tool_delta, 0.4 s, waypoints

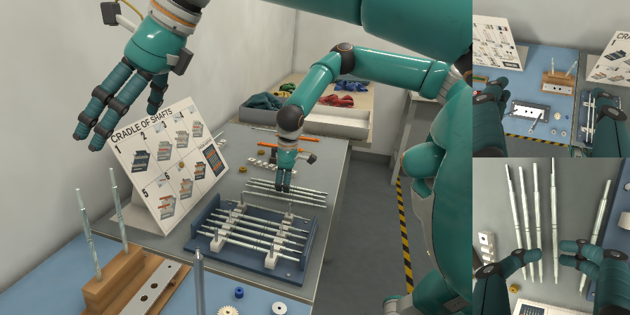R 156 496 832, 5 98 17, -32 18 -93, 23, tips 0 -22 129, 12 18 130, -12 18 130. L -154 144 421, -51 86 10, 28 5 96, 126, tips 0 75 146, 12 -74 146, -12 -74 146. Base. Camera 554, 0 43 90, 100 -1 0

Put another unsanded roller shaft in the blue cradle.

R500501504500500500494t500505498i500496499m500496499 Lt500499500i500500500m500500500 B500500500
